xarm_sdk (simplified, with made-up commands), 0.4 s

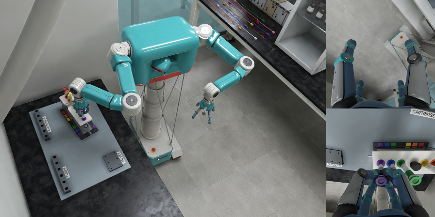R 154 -536 207, 0 -1 -100, -85 53 -1, 7, tips 0 -10 122, 12 0 123, 0 10 122, -9 0 123. L 393 139 152, 0 0 -100, 0 -100 0, 126, tips 0 73 123, 73 0 123, 0 -73 123, -73 0 123. Base. Camera 1141 -642 1483, -52 33 -79, 44 89 9
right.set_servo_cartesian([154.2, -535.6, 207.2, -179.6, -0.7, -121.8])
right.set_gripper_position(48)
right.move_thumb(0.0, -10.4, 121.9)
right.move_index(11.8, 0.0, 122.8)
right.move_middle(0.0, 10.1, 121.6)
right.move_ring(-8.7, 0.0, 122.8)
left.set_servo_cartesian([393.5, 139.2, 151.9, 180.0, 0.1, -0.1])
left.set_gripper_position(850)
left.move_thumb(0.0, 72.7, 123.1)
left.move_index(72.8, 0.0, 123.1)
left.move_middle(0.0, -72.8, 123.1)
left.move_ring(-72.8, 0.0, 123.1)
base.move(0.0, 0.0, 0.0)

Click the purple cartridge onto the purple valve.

right.set_servo_cartesian([153.7, -535.6, 189.3, -179.9, -0.5, -121.7])
right.set_gripper_position(0)
right.move_thumb(0.0, 10.0, 108.0)
right.move_index(-20.1, -1.0, 98.9)
right.move_middle(0.0, -18.4, 99.3)
right.move_ring(23.3, 0.0, 97.8)
left.set_servo_cartesian([393.8, 138.4, 151.9, 180.1, 0.1, -0.1])
base.move(-0.1, 0.0, 0.0)
